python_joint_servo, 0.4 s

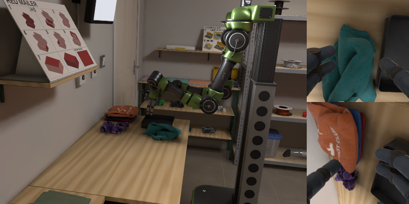R joints 5 -6 103 61 -27 126, 612 -172 131, 63 30 -72, -71 -15 -69, 46, tips 0 -32 145, 12 31 146, -12 31 146. L joints -4 11 105 41 -102 105, 543 118 151, 13 -1 -99, -1 -100 1, 59, tips 0 38 145, 12 -37 147, -12 -38 147. Torso joints 655. Base. Camera 251 1793 678, 16 -95 -27, -98 -18 4
right.servo_j([0.082, -0.110, 1.804, 1.070, -0.474, 2.194])
right.gripper.move(0.046)
right.move_thumb(0.000, -0.032, 0.145)
right.move_index(0.012, 0.031, 0.146)
right.move_middle(-0.012, 0.031, 0.146)
left.servo_j([-0.068, 0.191, 1.836, 0.718, -1.776, 1.824])
left.gripper.move(0.059)
left.move_thumb(0.000, 0.038, 0.145)
left.move_index(0.012, -0.037, 0.147)
left.move_middle(-0.012, -0.038, 0.147)
torso.move(0.655)
base.move(0.000, 0.000, 0.000)

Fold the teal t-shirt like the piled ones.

right.gripper.move(0.047)
right.move_thumb(0.000, -0.033, 0.145)
right.move_middle(-0.012, 0.032, 0.146)
left.servo_j([-0.061, 0.188, 1.843, 0.706, -1.769, 1.882])
